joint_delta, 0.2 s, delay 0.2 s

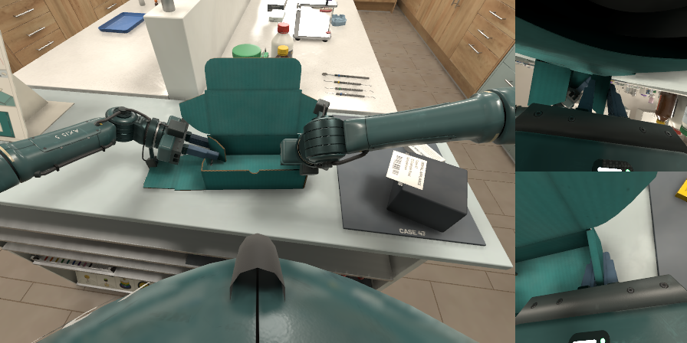R joints 91 33 -111 113 -135 68 -86, 503 -102 924, 57 1 -82, 1 -100 -1, 9. L joints 64 43 -82 72 -33 56 -94, 528 108 930, 1 -92 -40, 100 1 0, 22. Torso joints 426. Base. Head 0 50. Camera 106 0 1350, 64 0 -76, 0 -100 0

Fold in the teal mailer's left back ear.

R497501498501493499505498 L524554518494476583448495 B500500500
